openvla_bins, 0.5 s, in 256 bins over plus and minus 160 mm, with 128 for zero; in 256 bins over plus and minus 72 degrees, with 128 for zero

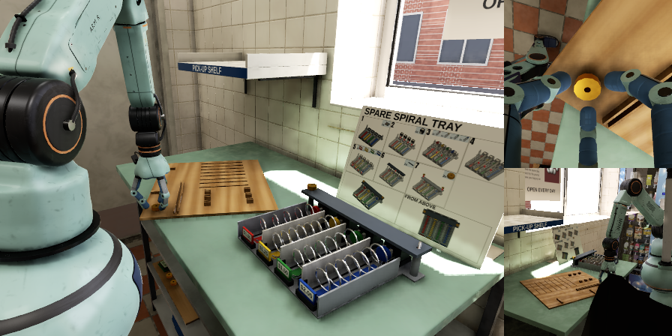R -280 102 922, 0 94 35, 95 -11 28, 38, tips 0 -27 147, 23 13 146, -23 14 146. Base. Camera 451, 0 -94 -35

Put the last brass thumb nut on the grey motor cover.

128 133 130 128 128 128 65 128 130 128 126 128 128 129 127 128 128 128 128
